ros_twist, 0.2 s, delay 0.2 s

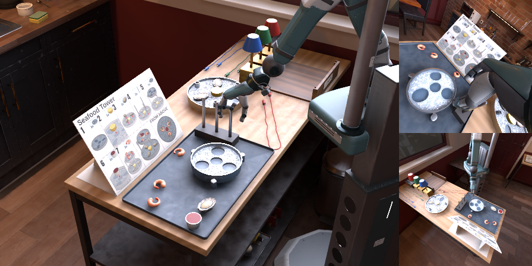R 248 434 1046, -8 15 -99, 60 80 7, 40, tips 15 9 124, 15 84 126, 6 44 74. Base. Camera -990 1106 2016, 73 -33 -60, -41 -91 -1

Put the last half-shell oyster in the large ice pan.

twist: {linear: {x: -0.212, y: 0.162, z: -0.066}, angular: {x: 0.09, y: 0.20, z: 0.22}}
gripper: {position: 0.040}
thumb: {thumb_x: 0.000, thumb_y: 0.000, thumb_z: 0.000}
index: {index_x: 0.000, index_y: 0.000, index_z: 0.000}
middle: {middle_x: 0.000, middle_y: 0.000, middle_z: 0.000}
cmd_vel: {linear: {x: 0.000, y: 0.000}, angular: {z: 0.00}}
